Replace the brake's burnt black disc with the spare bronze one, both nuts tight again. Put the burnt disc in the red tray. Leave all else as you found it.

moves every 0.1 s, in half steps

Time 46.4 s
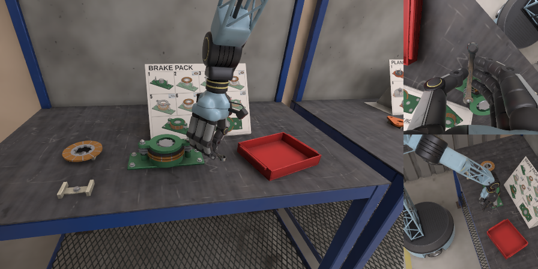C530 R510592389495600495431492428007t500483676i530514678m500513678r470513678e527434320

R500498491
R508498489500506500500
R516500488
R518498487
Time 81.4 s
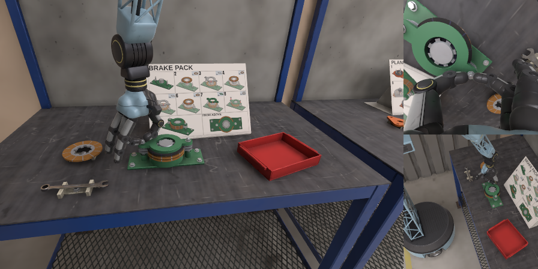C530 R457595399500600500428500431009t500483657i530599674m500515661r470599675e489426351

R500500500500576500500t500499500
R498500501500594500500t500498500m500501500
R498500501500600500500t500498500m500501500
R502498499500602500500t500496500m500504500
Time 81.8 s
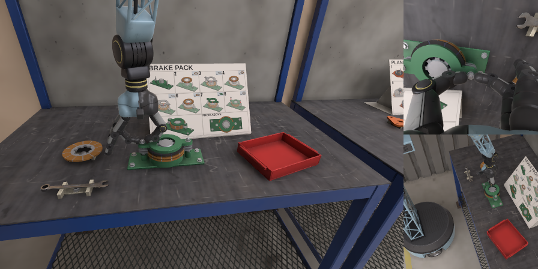C530 R457595399500600500401500483013t500481657i530601674m500517661r470601674e481422354

R500498500498604501500m500504499
R500500500498604501500t500498500e453486515
R498500501499606498500i500510494r500510494e453488515
R499500498499606498500t500504501i500524483m500496500r500524483
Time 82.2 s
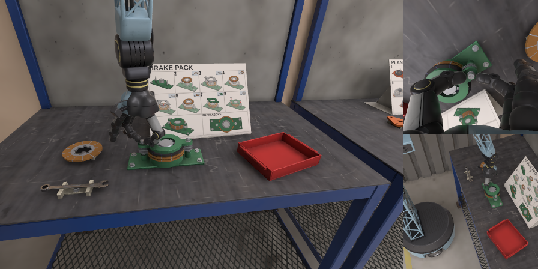C530 R457595399500600500416500554019t500478657i530603673m500521660r470603673e471419357

R499500498500604500500t500505501m500495500
R500500500500600500500t500505500m500495500
R500500500500592500500t500504500m500495500
R499500498498568501500t500499499m500498499r500501499
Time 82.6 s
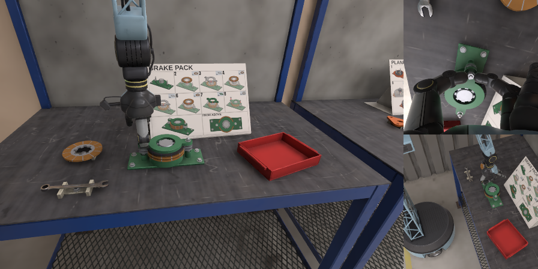C530 R457595399500600500472500596010t500483658i530624657m500516661r470624657e463417359

R499500498500520500500t500501498i500497502m500496497r500498501
R502500499500468500500t500503497i500493506m500493496r500494505
R500500500500426500500i500493506m500493496r500493506
R500498500500404500500t500505498i500492506m500492496r500492506
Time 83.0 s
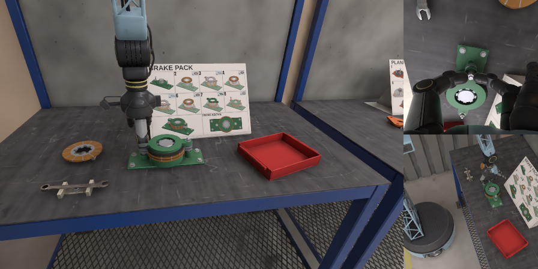C530 R457595399500600500462500592009t500483657i530619662m500515660r470620661e464418359

R500498500500394500500i500492506m500492496r500492506
R500498500500394500500i500492506r500492506
R500498500500394500500i500492505r500492505
R500498500501394502500i500492505m500491496r500492505
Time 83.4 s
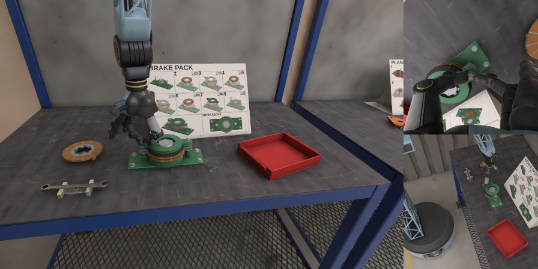C530 R457595399500600499409501541009t500483657i530609669m500515660r470610669e473420357

R500498500501394502500i500493504r500492505
R500498500501396502500i500493504r500492505
R500500500501398502500
R500500500501402502500t500505497i500495502
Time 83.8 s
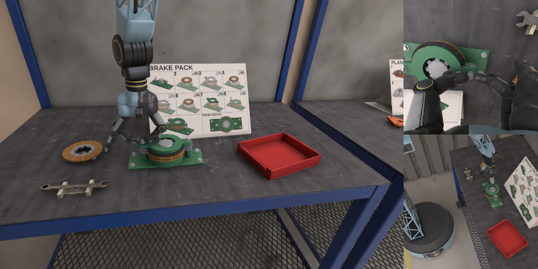C530 R457595399500600499405500469009t500483658i530601674m500515660r470600674e484424353

R500500500500410500500e543520483
R500500500500426500500i500497501
R500500500500458500500i500497501m500491495
R500500500501484502500
